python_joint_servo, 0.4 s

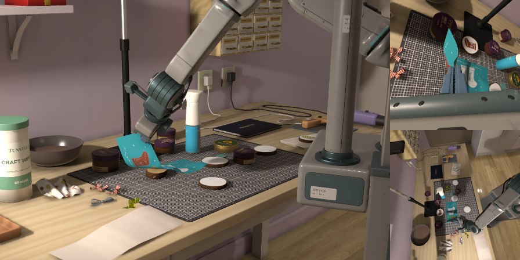R joints -88 53 14 92 89 -45 83, 112 662 128, 54 48 -69, 84 -21 50, 2. Torso joints 550. Camera -1199 56 516, 91 33 -25, 34 -94 1
arm.servo_j([-1.528, 0.922, 0.236, 1.611, 1.553, -0.777, 1.443])
arm.gripper.move(0.002)
torso.move(0.550)

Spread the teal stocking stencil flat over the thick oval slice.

arm.servo_j([-1.632, 1.101, 0.258, 1.403, 1.667, -0.952, 1.274])
arm.gripper.move(0.004)
